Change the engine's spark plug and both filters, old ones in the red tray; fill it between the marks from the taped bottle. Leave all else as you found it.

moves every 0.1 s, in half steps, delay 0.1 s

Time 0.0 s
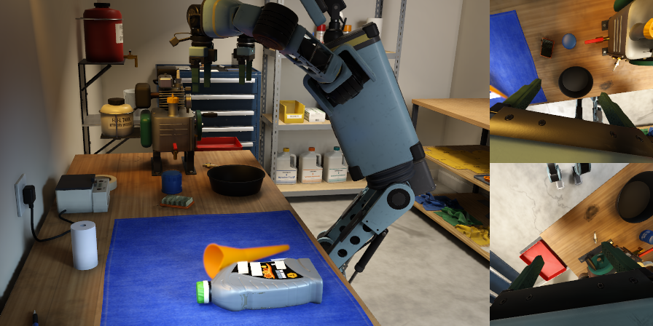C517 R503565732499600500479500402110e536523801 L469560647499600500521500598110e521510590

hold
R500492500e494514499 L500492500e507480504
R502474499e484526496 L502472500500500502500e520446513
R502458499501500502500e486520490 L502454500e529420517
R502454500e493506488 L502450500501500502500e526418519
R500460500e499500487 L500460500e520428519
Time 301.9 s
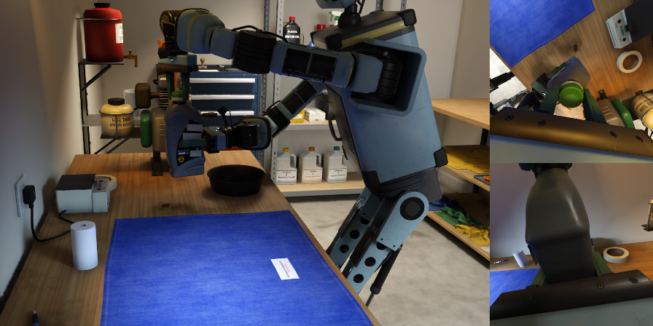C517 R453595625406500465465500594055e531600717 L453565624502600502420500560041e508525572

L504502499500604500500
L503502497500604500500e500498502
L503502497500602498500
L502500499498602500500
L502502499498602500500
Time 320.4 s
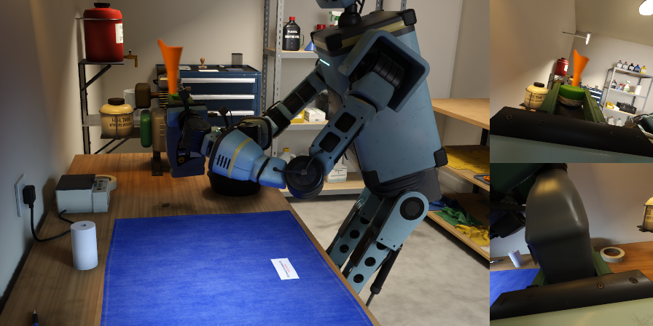C517 R453595625405501469469498595055e531600715 L452562627467468589594497534041e541600553

hold
hold
Le503508513
Le507518532
Le507524547
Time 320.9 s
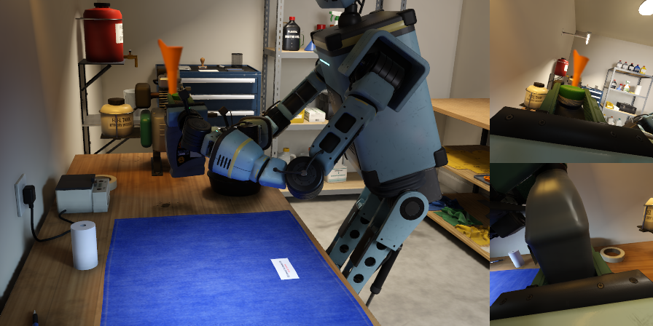C517 R453595625405501469469498595055e531600715 L452562627467468589594497534041e541601554

L501500502e508526551
Le507524555
Le507520559
Le505514550
hold
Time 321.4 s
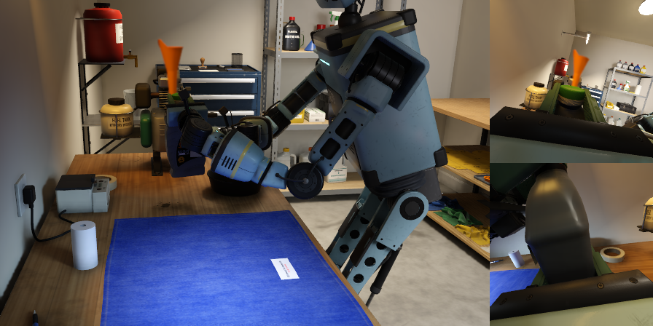C517 R453595625405500469469498595055e531600715 L452562627467468589594497534041e543607567

hold
hold
hold
hold
hold
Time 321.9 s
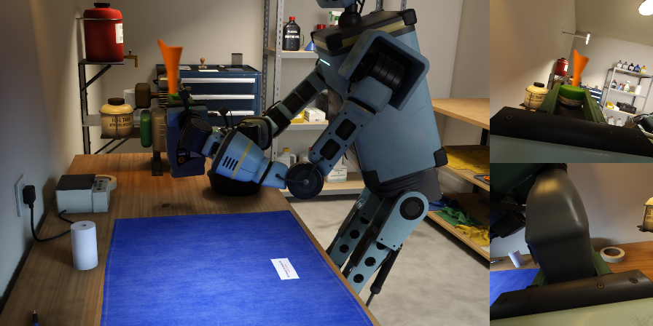C517 R453595625405501469469498595055e531600715 L452563627467468589594497534041e543607570

hold
R500500500500500500500
hold
hold
hold
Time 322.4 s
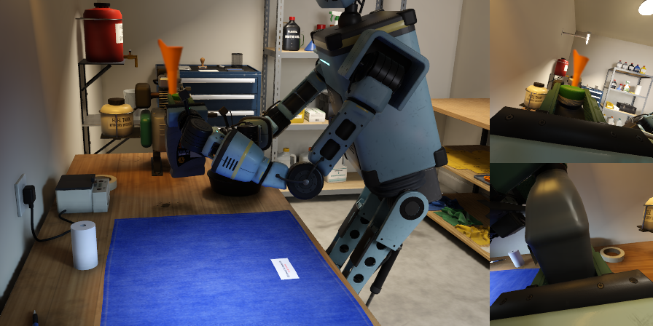C517 R453595625405501469469497595055e531600715 L453563627467468589594497534041e543607570

R500498500500500500530
hold
R500502500
hold
R504502501
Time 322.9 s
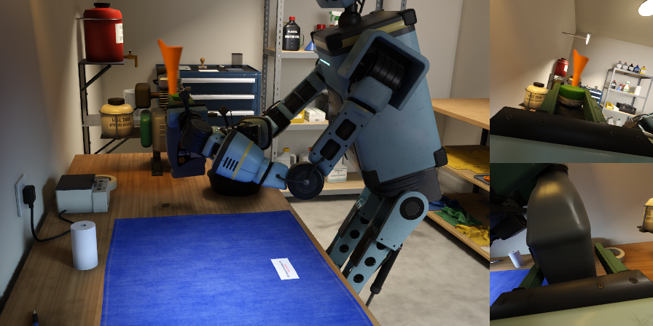C517 R453595625405501469469497595085e531600715 L453563627467467588594497534041e543608570

R517500506498500500500
R532498512
R551498518
R566500524
R570502527499500498500
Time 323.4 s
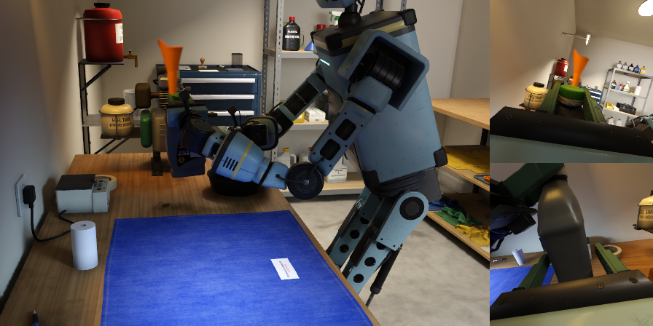C517 R462595628405501469469498595085e534602719 L453563627467467588594497534041e543607570

R563502529496500491500 L499498496500498500500
R540504540488502474500 L498494475497494497500
R521510552477506458473 L497492450491488494500
R511514558473508448500 L496490421483482492500
R509520560472512444500 L495488400480478489500
